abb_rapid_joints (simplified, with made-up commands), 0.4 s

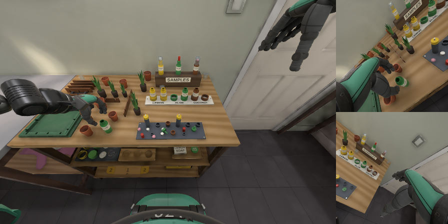R joints 89 70 -41 121 -98 103 -136, 425 -275 349, 0 -1 -100, 100 0 0, 96, tips 15 -12 123, 21 106 124, 4 106 125, -13 107 122, -28 104 102. L joints 39 94 -40 135 61 -54 47, 421 284 106, 0 0 -100, -99 12 0, 46, tips 15 -16 124, 24 -77 125, 7 -77 125, -10 -41 66, -21 -39 59. Torso joints 253. Base. Head 0 42. Camera 132 0 464, 66 0 -75, 0 -100 0
T_ROB_R: MoveAbsJ [89.5,70.5,-40.9,121.4,-98.4,103.0,-136.3], v10, fine, tool0;
T_ROB_R: g_MoveTo 96.0;
T_ROB_R: Set_thumb [14.9,-12.0,123.1];
T_ROB_R: Set_index [21.1,105.6,124.2];
T_ROB_R: Set_middle [3.9,106.3,125.3];
T_ROB_R: Set_ring [-12.5,106.7,121.6];
T_ROB_R: Set_little [-28.1,104.4,102.2];
T_ROB_L: MoveAbsJ [39.3,93.7,-40.2,135.4,60.7,-54.1,46.7], v10, fine, tool0;
T_ROB_L: g_MoveTo 45.7;
T_ROB_L: Set_thumb [14.7,-16.5,124.4];
T_ROB_L: Set_index [23.6,-77.1,125.4];
T_ROB_L: Set_middle [6.8,-77.2,125.3];
T_ROB_L: Set_ring [-9.7,-40.6,66.0];
T_ROB_L: Set_little [-21.4,-38.6,59.5];
Set_torso [253.2];
Set_base [0.0,0.0,0.0];
Set_head [0.0,42.0];

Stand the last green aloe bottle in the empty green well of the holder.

T_ROB_L: MoveAbsJ [36.6,92.6,-42.9,134.6,54.9,-51.3,48.9], v80, fine, tool0;
T_ROB_L: g_MoveTo 46.0;
T_ROB_L: Set_thumb [14.9,-16.8,124.4];
T_ROB_L: Set_index [23.6,-77.2,125.4];
T_ROB_L: Set_middle [6.7,-77.3,125.2];
T_ROB_L: Set_little [-21.2,-38.6,59.5];
